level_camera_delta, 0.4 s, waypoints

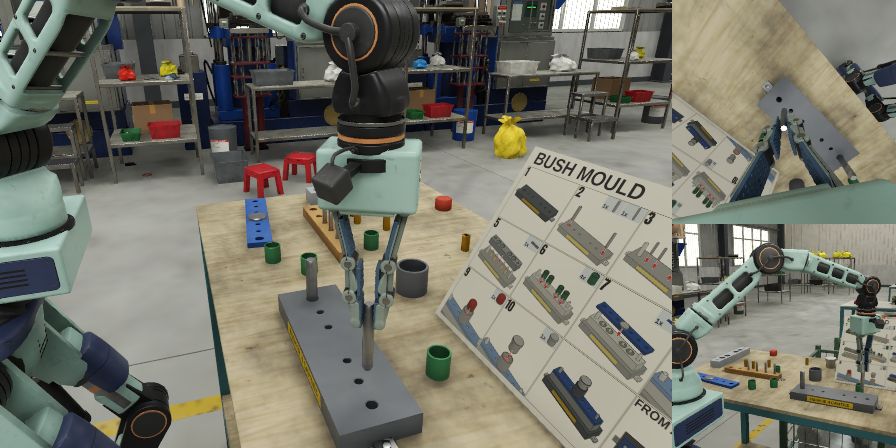R 33 283 448, 1 100 1, -98 0 20, 12. Base. Camera 431, 0 38 93, 100 1 0

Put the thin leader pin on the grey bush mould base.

R503525480499500499494 B500500500
